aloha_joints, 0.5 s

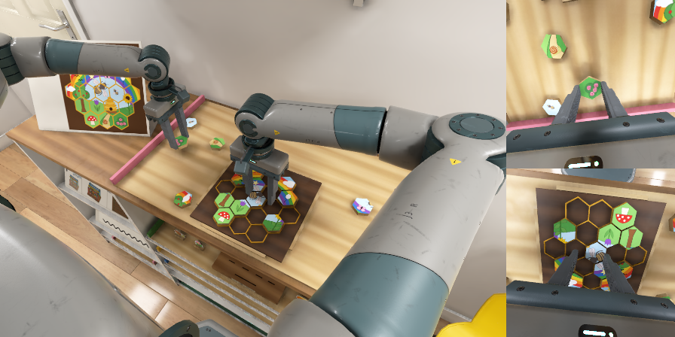R joints 90 19 -101 112 -95 80 96, 505 -14 52, 0 0 -100, 5 100 0, 56. L joints 90 53 -101 108 -94 80 -35, 574 313 50, 0 0 -100, -100 0 0, 45. Torso joints 726. Base. Camera 120 -238 674, 55 35 -76, 49 -87 -4
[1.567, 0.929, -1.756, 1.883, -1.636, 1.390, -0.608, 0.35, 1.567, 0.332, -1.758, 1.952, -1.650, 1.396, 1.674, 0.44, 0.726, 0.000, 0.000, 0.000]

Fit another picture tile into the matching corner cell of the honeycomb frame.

[1.577, 0.725, -1.748, 2.086, -1.657, 1.416, -0.015, 0.27, 1.589, 0.600, -1.757, 1.944, -1.626, 1.400, 1.801, 0.44, 0.726, 0.000, 0.000, 0.000]
